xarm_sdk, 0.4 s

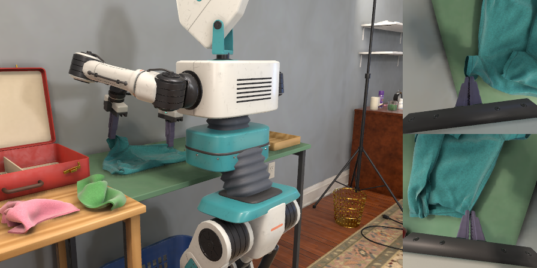R 529 -129 40, 6 -1 -100, 100 0 6, 5. L 605 126 105, 32 0 -95, -95 6 -32, 2. Base. Camera -747 855 421, 72 -67 -20, -68 -73 0
right.set_servo_cartesian([528.7, -129.2, 39.8, 176.3, 0.5, 89.8])
right.set_gripper_position(32)
left.set_servo_cartesian([604.8, 125.7, 104.7, -161.5, 1.3, -93.5])
left.set_gripper_position(15)
base.move(0.0, 0.0, 0.0)

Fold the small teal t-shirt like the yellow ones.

right.set_servo_cartesian([521.5, -129.3, 43.6, 173.9, 0.7, 89.7])
right.set_gripper_position(44)
left.set_servo_cartesian([574.3, 127.0, 118.2, -161.4, 1.4, -93.1])
left.set_gripper_position(0)
base.move(-0.1, 0.0, 0.0)
